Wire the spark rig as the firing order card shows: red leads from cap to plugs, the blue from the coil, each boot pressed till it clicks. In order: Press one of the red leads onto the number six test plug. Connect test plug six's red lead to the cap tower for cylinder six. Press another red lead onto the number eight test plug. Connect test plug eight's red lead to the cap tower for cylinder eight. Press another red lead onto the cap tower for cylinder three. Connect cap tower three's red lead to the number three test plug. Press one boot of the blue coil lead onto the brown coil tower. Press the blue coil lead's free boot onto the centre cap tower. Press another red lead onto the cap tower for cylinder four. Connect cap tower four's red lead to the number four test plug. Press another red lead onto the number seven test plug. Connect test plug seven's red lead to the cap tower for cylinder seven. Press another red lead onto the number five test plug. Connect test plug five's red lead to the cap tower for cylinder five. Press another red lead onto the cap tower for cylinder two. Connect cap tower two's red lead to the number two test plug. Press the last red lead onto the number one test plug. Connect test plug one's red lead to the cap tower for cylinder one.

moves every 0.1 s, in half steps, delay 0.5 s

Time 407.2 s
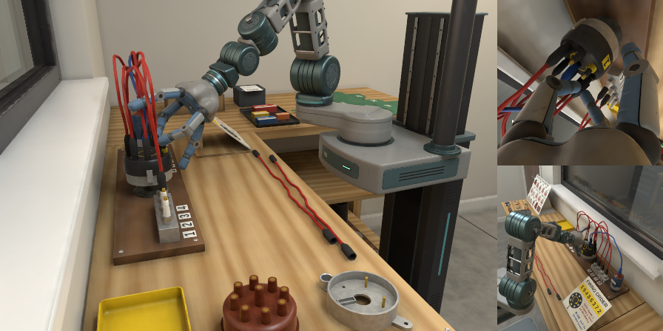C521 R450567472434556450565509424005t500489656i597500656m500513657r403500655e532487545

R500526500t500527480i501500500m500459465r499500500
R497532499r501500501
R497536499t500524483i499500501m500461468
R496536497t500520487m500467474r501500501
R493536495t500520487i501500499m500469476r499500500
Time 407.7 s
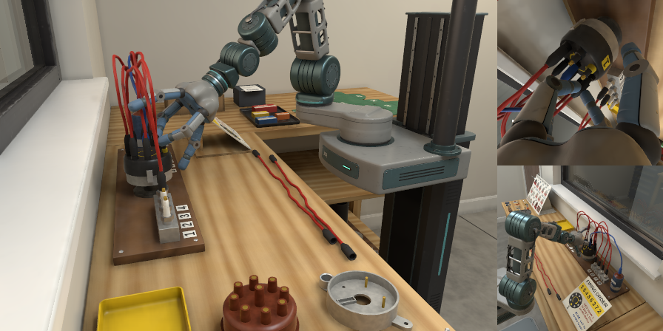C521 R450567472434556450565509424005t500489656i598500656m500513657r402500655e532487545

R493538495t500521486m500468475
hold
Rt500522485m500467473
hold
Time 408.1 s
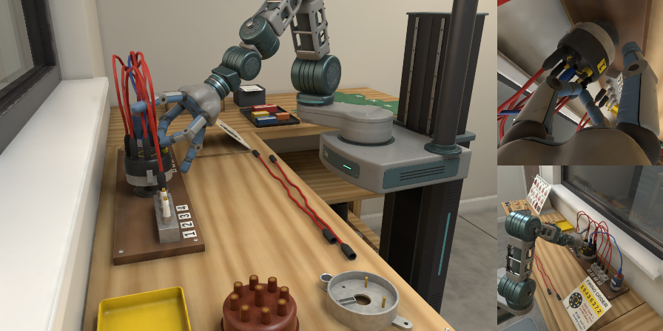C521 R451569472433555450564509424000t500492654i599500656m500509654r401500655e532487544

Rt500523483i499500501m500465471r502500500
R491530495505500496500t500522485m500467474r502500501
R495516498502500499500t500518488i498500501m500472479r503500501
R497504499t500517490m500474482r502500501
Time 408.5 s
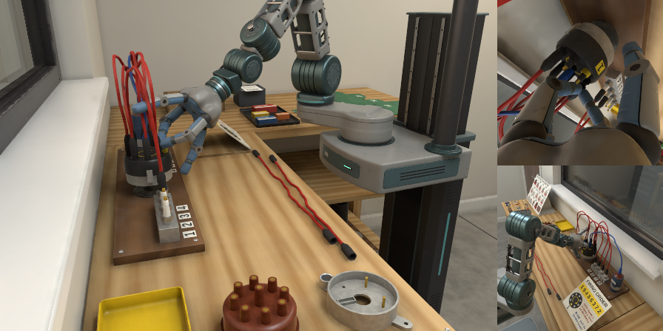C521 R451570472433554449564509424000t500492654i599500655m500508653r399500655e531487544

R499500498t500510494i506500497m500482489r495500497
R499498498505500496500t500498500i517500490m500499498r485500491
R496494495505500493500t500489503i517500490m500511503r480500487
R493490495505502493500t500488504i514500490m500514504r482500487
R491488491505502493500t500488504i513500490m500514505r487500490
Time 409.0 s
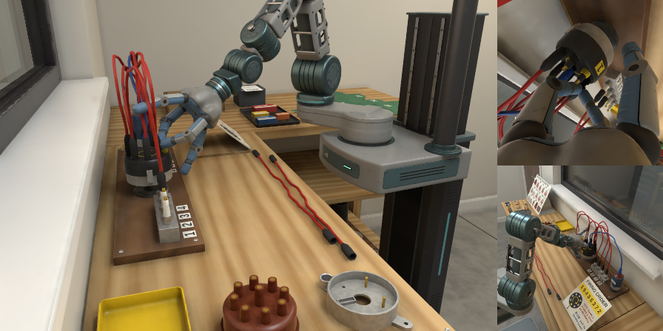C521 R451570472432553449564509424000t500492654i599500655m500508653r400500655e532487544

R492490493505502493500t500496501r494500495
R495490494505500496500m500502501r497500497
R497490495505500496500t500502500m500499500
Rt500501500r499500499
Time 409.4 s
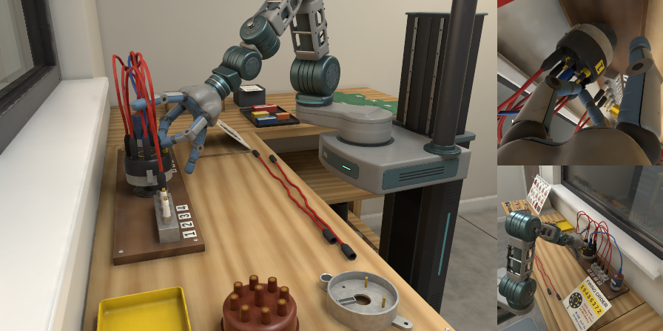C521 R451569472434557451565510424002t500488654i611500648m500510653r389500648e532487545

R497498499
hold
hold
R499500498
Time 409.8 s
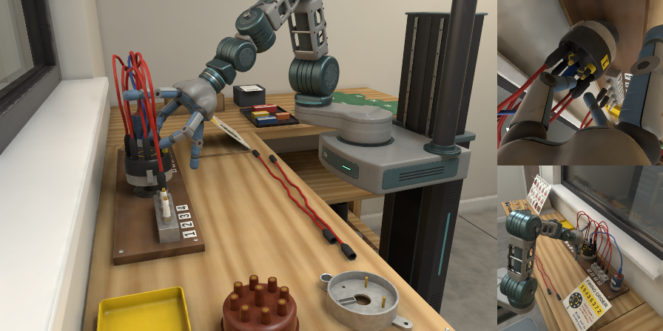C521 R450567471436562454564510424025t500478658i623500639m500522658r377500639e532487544

R497500499t500506500m500494500
hold
Rt500506500m500494500
Rt500506499m500494499
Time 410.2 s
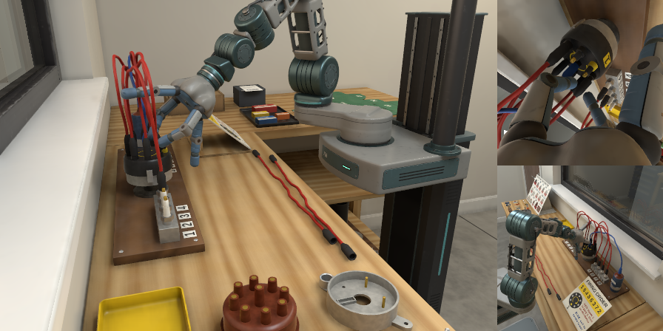C521 R449566471437563455564510424023t500479658i624500638m500521658r376500638e532486544

Rt500505497m500492496r500500501
Rt500513493i497500503m500480489r502500502
Rt500520488i494500506m500470481r507500506
Rt500521488i493500506m500468479
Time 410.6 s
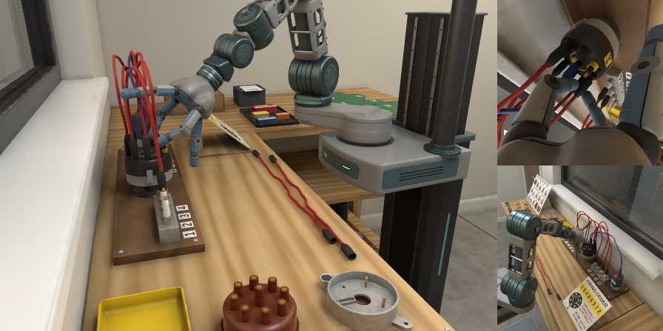C521 R449566470437563455564510424014t500484658i624500638m500517658r376500638e532487544

Ri492500506r507500505
R503498501i493500506r507500505
R504498503i493500505r507500505
R504498505i493500505r507500505
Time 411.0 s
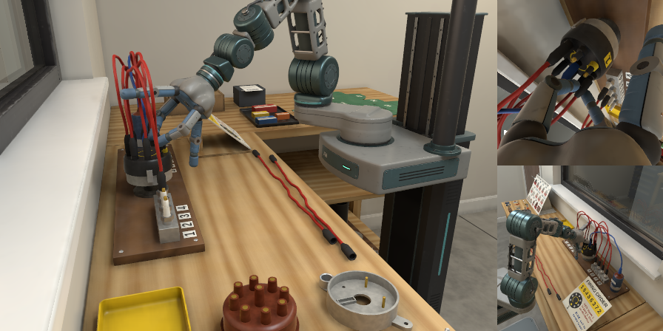C521 R449566470437563455564510424010t500487657i622500640m500515658r377500639e532487544

R504498505r507500505
R504502505i496500503r507500504
R504504503r507500504
R504508503i499500500r508500504
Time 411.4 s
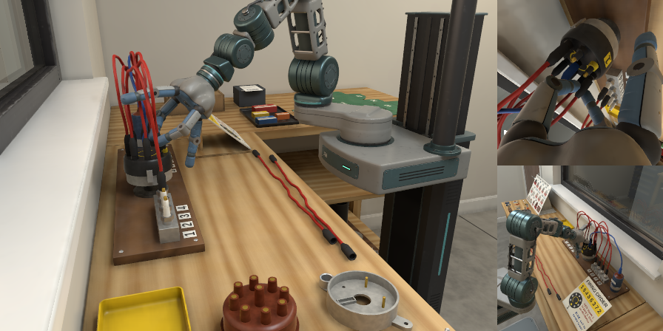C521 R449566470437563455564510424008t500487657i613500647m500515658r385500645e532486544

R502510504i502500499
Rr505500503
hold
Rr503500502
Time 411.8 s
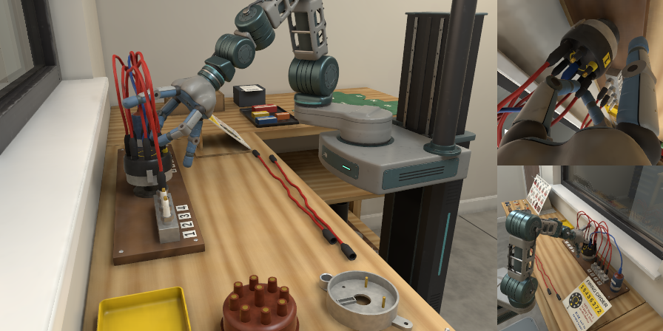C521 R450566471437563454564510424009t500487657i608500651m500515658r392500650e532486545

hold
hold
R500506500
R497506499
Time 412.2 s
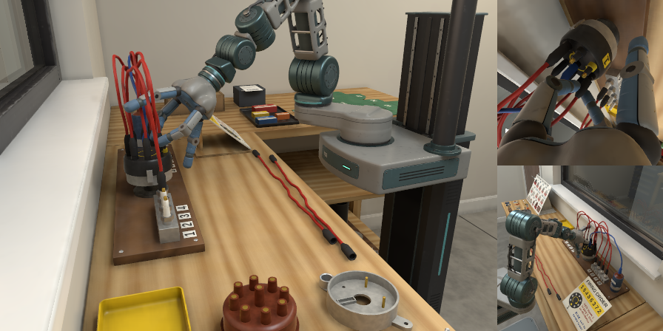C521 R450567471436562454564510424008t500488657i608500651m500515658r400500654e532486544

hold
R501510502
R501512502
R501512502
R501512502
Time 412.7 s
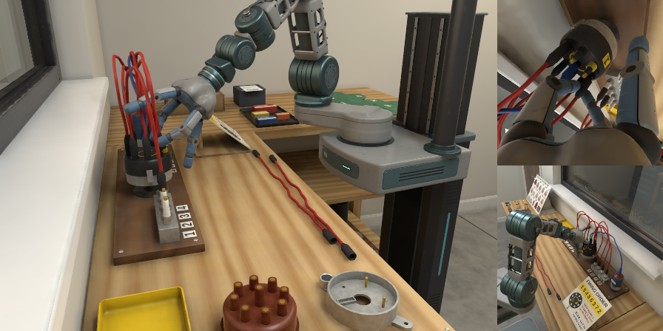C521 R449567471437562454564510424008t500488657i608500651m500515658r402500656e532486544

hold
hold
R500506500
R500500500t500519489i501500499m500469480
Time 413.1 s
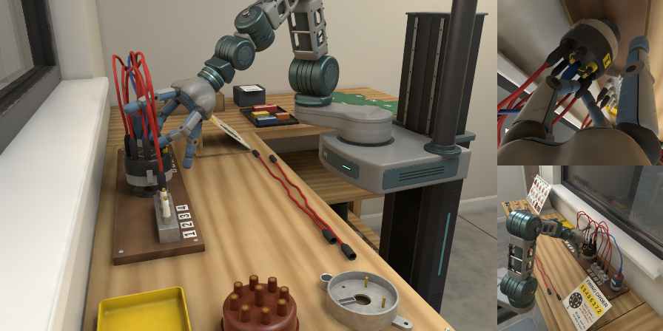C521 R449567471436562454564510424008t500488657i608500651m500515658r402500656e531487544

Rt500513492i505500497m500477486r494500497
Rt500502498i506500496m500492495r483500490
Rt500494500i512500490m500504499r480500487
Rt500493501m500505500r481500486
Rt500494501i509500492m500506500r486500488
Rm500503500r492500494
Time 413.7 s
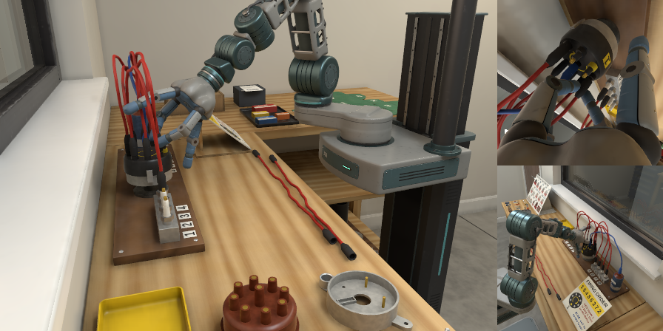C521 R449567471437563454564510424008t500488657i609500651m500515658r402500656e532487544

Rt500499500m500501500
Rt500501500
R500496500
R501494502
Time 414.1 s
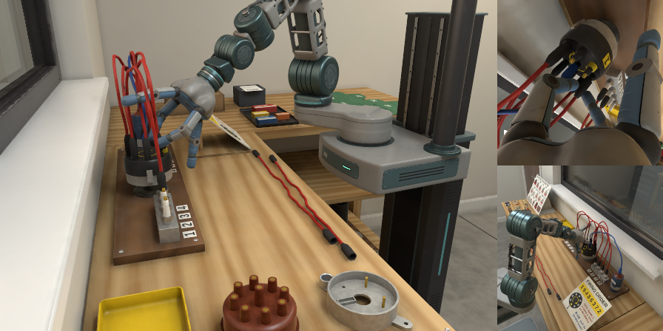C521 R449567471437563455564510424017t500482657i619500643m500518657r383500644e531487544

R504492503
R504492503
hold
hold
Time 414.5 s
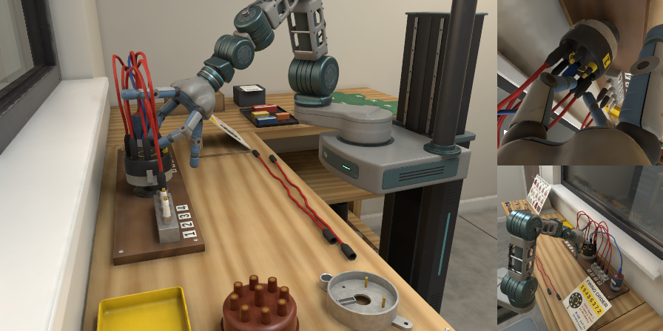C521 R449567471437563455564510424022t500479658i624500638m500521657r375500637e531487544

R500500500
hold
Rt500506500m500495500
hold
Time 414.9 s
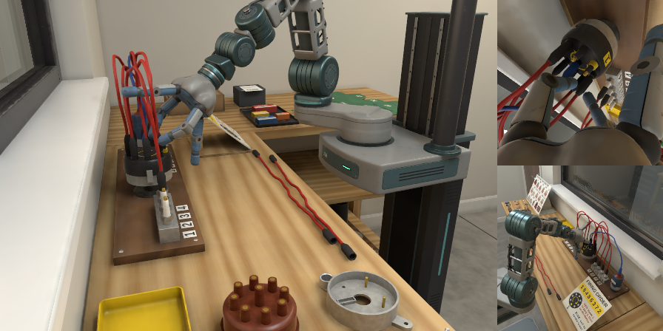C521 R450565471437563455564510424021t500480658i624500638m500520657r376500638e532486545

Rt500506500m500495500
Rt500502500m500495500
Rt500507497m500491496r501500501
Rt500520488i497500502m500473483r503500503
Rt500530480i494500505m500459468r507500506
Rt500532477i493500506m500456463r507500506
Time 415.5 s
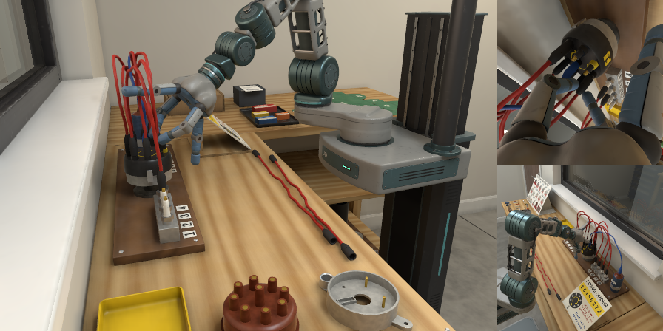C521 R450565471437563455564510424014t500484658i624500638m500517658r376500638e532486545

Rt500530478i493500505r507500506
R500506500i493500505m500457463r507500505
R500512500i493500505r507500505
R501518502i493500505r507500505
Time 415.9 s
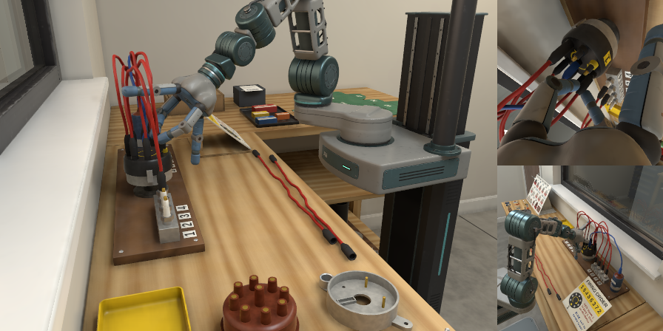C521 R450565471437563455564510424009t500487658i623500639m500515658r376500639e532486545

R501524502i493500505r507500505
R501528502t500529479i493500504r507500505
R501532502i493500504r504500502
R501534502i494500503r500500499
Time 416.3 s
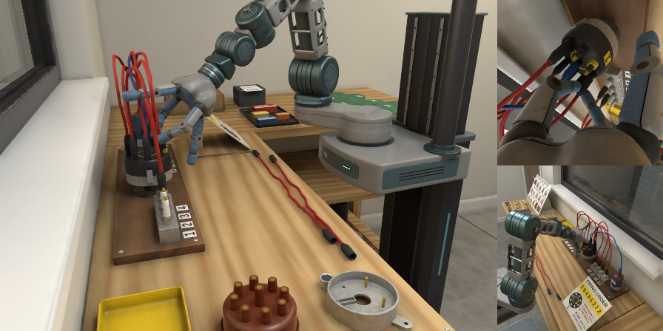C521 R450565471437563454564510424007t500489656i614500646m500514657r385500646e532486545

R501536502i494500503r497500498
hold
hold
hold
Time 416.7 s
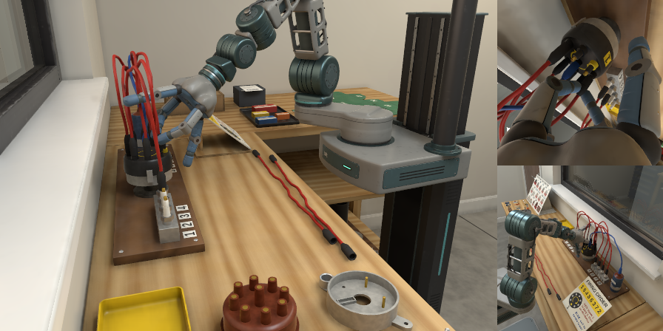C521 R450566471436561454564510424007t500489656i606500651m500515657r393500651e532486545

hold
R500514500501500497500
R500502500500500500500t500529480i499500500m500457464
R500500500t500521486i506500497m500466475r495500497
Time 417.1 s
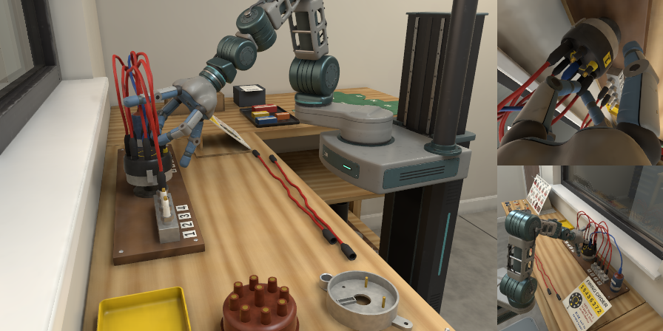C521 R450566471435561453564510424007t500489656i599500655m500515657r392500651e532486544

Rt500504496i517500490m500487491r494500496
Rt500493501i519500488m500503499r488500490
Rt500491501i514500490m500506500r489500491
Rt500492502i512500491m500506501r489500490
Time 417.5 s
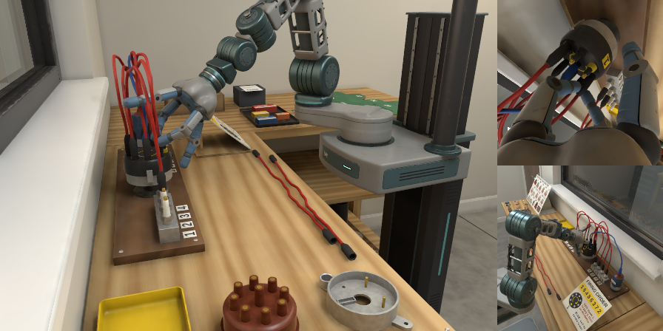C521 R450567471436561454564509424007t500489656i599500655m500515657r391500651e532486544

Rt500496501r494500494
Rt500499500i505500496m500501500r498500498
Rt500501500i502500498
hold
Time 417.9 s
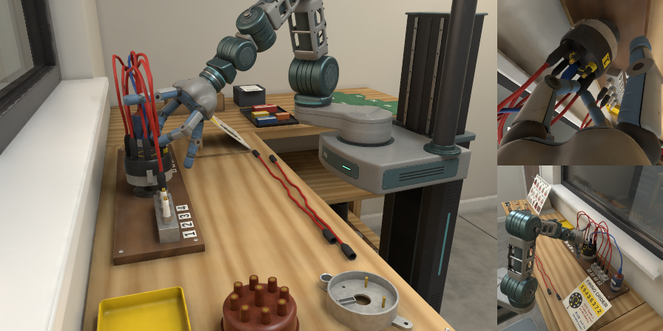C521 R450567471436561454564509424010t500486656i612500648m500515657r385500646e532486545

hold
R514496511
R531490527
R554488547
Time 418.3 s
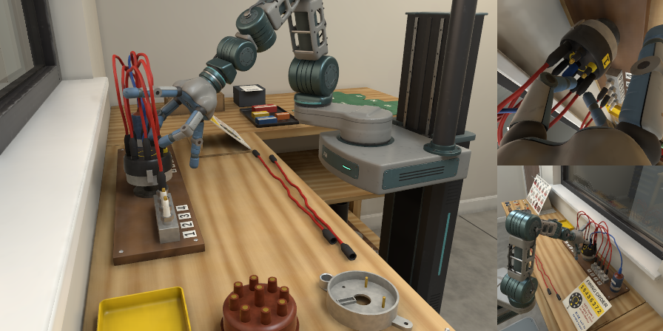C521 R450567471436561454564510424023t500479658i623500639m500521657r376500638e532486545

R570492559
R582496565
R589498562
R593502546501500497500e562498566
R595504528501500493500t500501500e557500550
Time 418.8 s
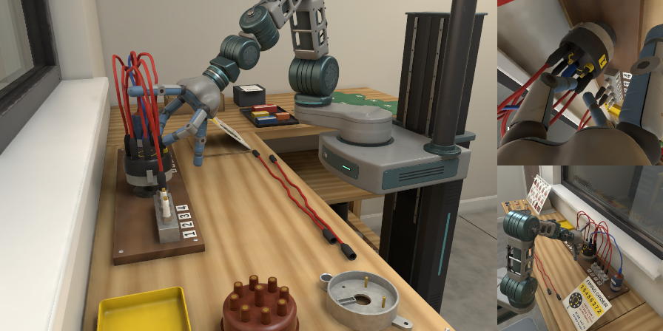C521 R453566474436561454564510424022t500480658i624500638m500520657r376500638e535485548

R591502510504504480500t500505498i499500501m500493497r502500501e539500535
R579502498508512470500t500501500i500500499m500498500r499500500
R569504496512522465500t500506497i499500501m500491496r502500502
R567502497514528464500t500499500i501500499m500503501r499500499
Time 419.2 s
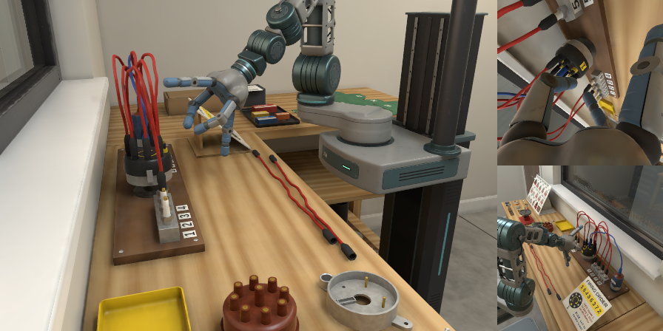C521 R469564486435560453564510424022t500480658i624500638m500520657r376500638e547483563

R564502496515534466500t500498501m500503502e468500471
R568502494516540468500e455500457
R577504494515542471500e452500450
R582506501513540476500e455500453
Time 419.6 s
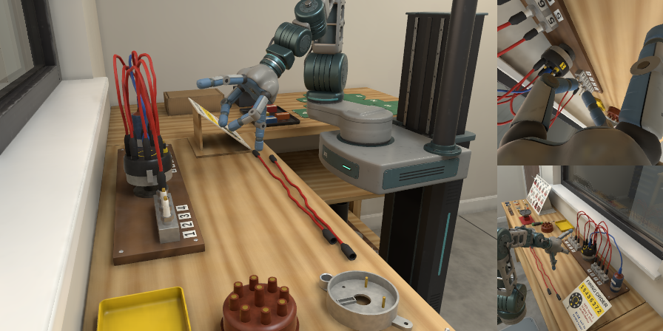C521 R488565490441569458561504421015t500483657i623500639m500517656r377500639e555483571

R566512531504534485500e463502493
R541518562495532494500e471504541
R508522587489540496500e480508565
R485524594488550494500e501508568
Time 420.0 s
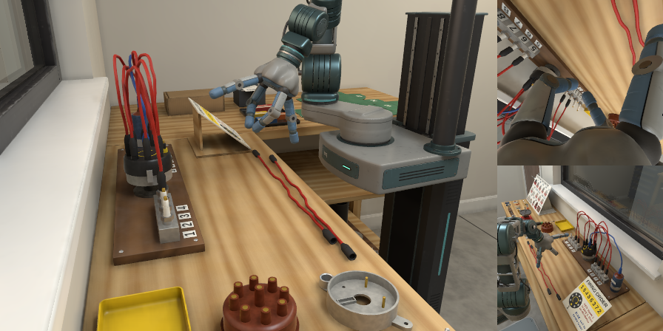C521 R503566490452585478541499409018t500482657i624500638m500518657r376500638e550483567

R476524589490556494500e538504557
R478520584492558493500e559498540
R482518577493558490500
R478518570495558489500
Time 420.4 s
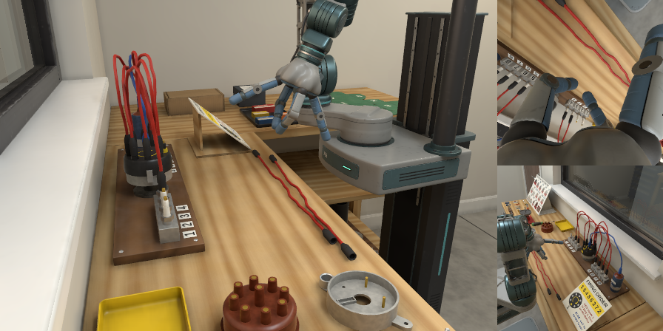C521 R516568496459591491516497401019t500482657i624500638m500519658r376500638e542484566

R478516566495558489500e546496503
R482514564495556489500e548494493
R483514561495556489500e539496488
R482518560494556487500
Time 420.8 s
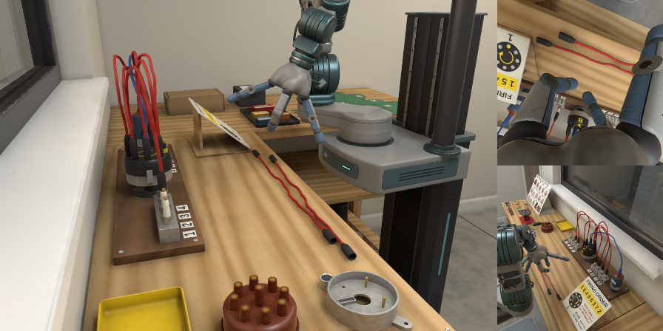C521 R513573516460592499476489403019t500482657i624500638m500519658r376500638e548485578

R481526558493556486500
R482538555491552486500
R486554540488544484500
R492562526485536483500
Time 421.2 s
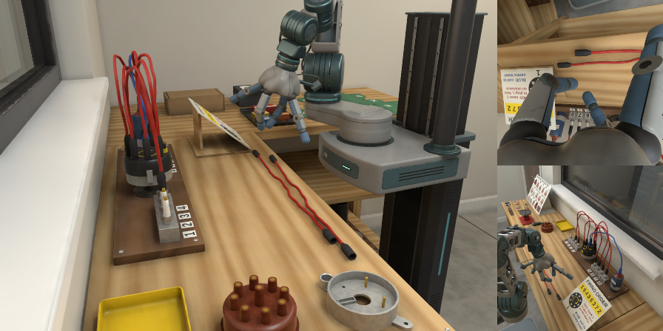C521 R509577531470595510438489423019t500482657i624500638m500519658r376500638e558484579

R497548512487524486500
R498528505492514493500
R500510500495504498500
R499502498497500499500
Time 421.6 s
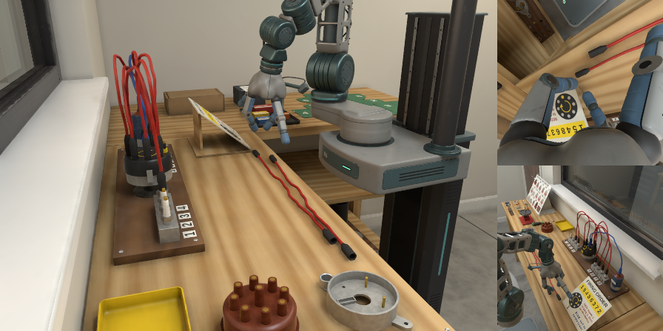C521 R505583543485598514411493455019t500482657i624500638m500519658r376500638e561483575

hold
hold
R497506490
R495512480
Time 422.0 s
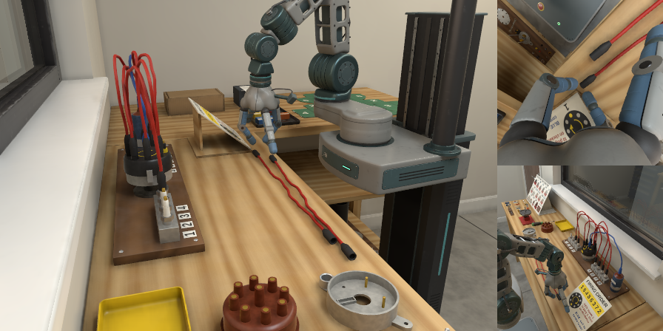C521 R505593547497600508404500474019t500482657i624500638m500519658r376500638e555484570

R491520476
R492524479502498499500
R497526488
R498524496
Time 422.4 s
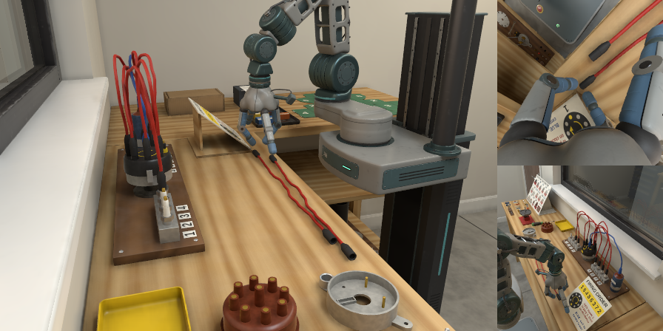C521 R505593546498600506404500474019t500482657i624500638m500519658r376500638e555484570

R500520500
R500514500e500506496
R500508500
Rt500505500m500496500
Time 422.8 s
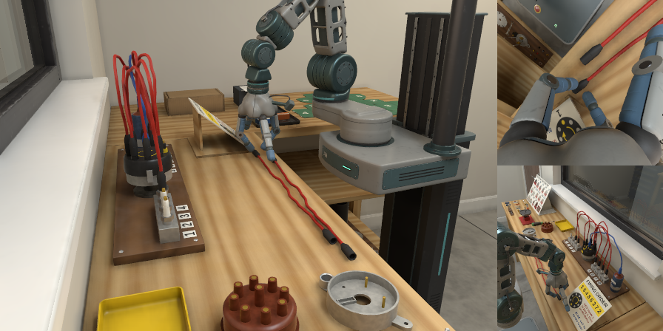C521 R503597542498600507404500473019t500482657i624500638m500519658r376500638e550484567

hold
R503506501500500500500t500505500
Rt500501500m500499500
R500508500t500505497i497500502m500491495r502500502
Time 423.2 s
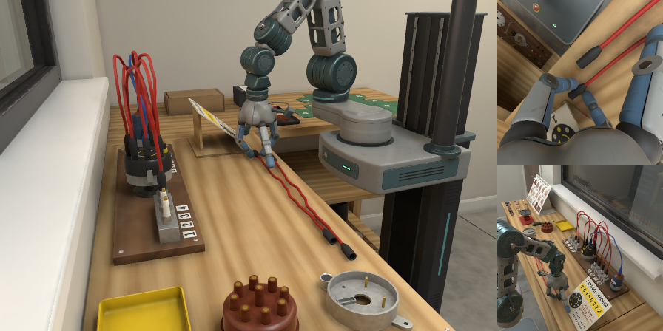C521 R503601542498600507404500473018t500481657i624500638m500518657r376500638e547485565

Rt500510494i494500505m500483491r504500504
Rt500513493i493500506m500480488r507500506
Ri493500505m500481489r507500505
Rt500511494i493500505r507500505
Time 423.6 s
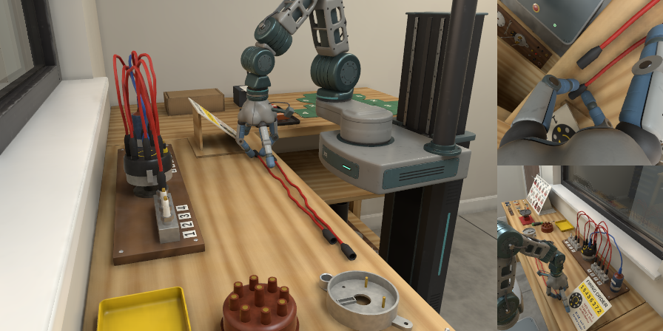C521 R503601542498600507404500473013t500485658i624500638m500516657r376500638e548486565

Ri493500505r507500505
Ri493500505r507500505
R501500502i493500505r507500505
R501482502i493500505r507500505
